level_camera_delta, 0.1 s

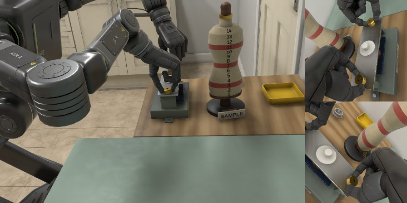R -1 422 842, 0 100 -1, 99 0 17, 7, tips 16 31 124, 15 63 125, 7 44 70, -10 40 62, -21 39 56. L 17 421 997, 0 100 1, -49 -1 87, 7, tips 14 -31 124, 15 -62 125, 7 -44 70, -10 -40 62, -21 -39 56. Base. Camera 518, -5 48 88, 99 10 0

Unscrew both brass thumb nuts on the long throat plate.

R500500500501454501493t500514496i502487496m500500497r500500497l501499499 L500499499499453500493t503486496i502514495m500500497r500500497l501499498 B500500500
